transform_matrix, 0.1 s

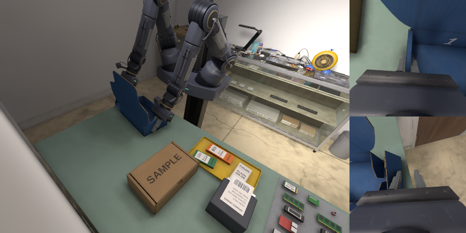R 458 -201 882, 51 -10 -86, -19 -98 0, 34. L 527 104 845, 59 -10 -80, -18 -98 -1, 9. Base. Camera 958 497 1405, -66 -42 -63, -60 80 10
right matrix: 0.842 -0.189 0.505 0.458 -0.161 -0.982 -0.098 -0.201 0.515 0.001 -0.857 0.882; gripper: 0.034
left matrix: 0.788 -0.180 0.589 0.527 -0.148 -0.984 -0.103 0.104 0.598 -0.006 -0.802 0.845; gripper: 0.009
base: 0.000 0.000 0.000

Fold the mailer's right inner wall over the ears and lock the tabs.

right matrix: 0.821 -0.189 0.539 0.461 -0.156 -0.982 -0.106 -0.188 0.550 0.003 -0.835 0.903; gripper: 0.042
left matrix: 0.778 -0.179 0.602 0.529 -0.146 -0.984 -0.104 0.104 0.611 -0.007 -0.791 0.840; gripper: 0.006
